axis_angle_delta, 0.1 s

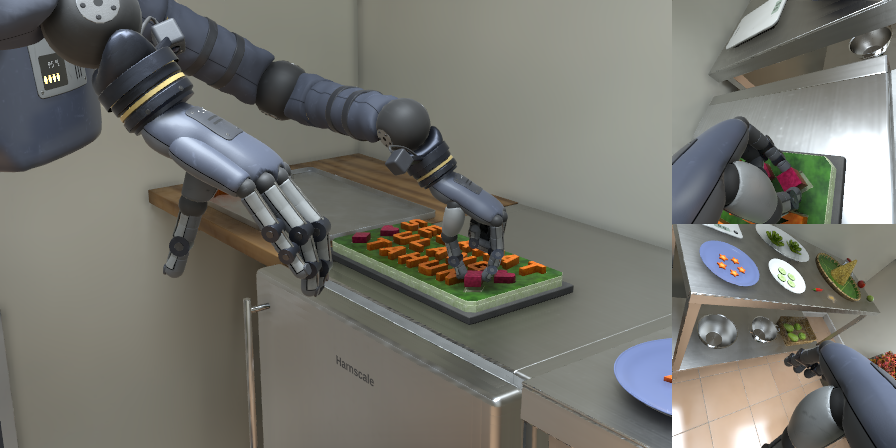R 473 -387 252, 0 0 -100, 100 0 0, 96, tips 15 -12 123, 21 106 124, 4 106 125, -13 107 122, -28 104 102. L 618 172 54, 0 0 -100, -100 9 0, 9, tips 15 -30 124, 15 -63 125, 7 -45 63, -10 -43 56, -22 -42 50. Base. Camera 696 -1068 510, -20 93 -30, 98 21 -2

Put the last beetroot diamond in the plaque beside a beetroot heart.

right position: 0.0 0.0 0.0
left position: -0.1 -0.1 -0.9; rotation: -0.04 -0.19 0.98 0.4; gripper: 0.0; thumb: 0.0 -0.8 -0.2; index: 0.1 0.8 -0.2; middle: 0.0 0.0 0.0; ring: 0.0 0.1 0.0; little: 0.1 0.1 0.1
base: 0.0 0.0 0.0
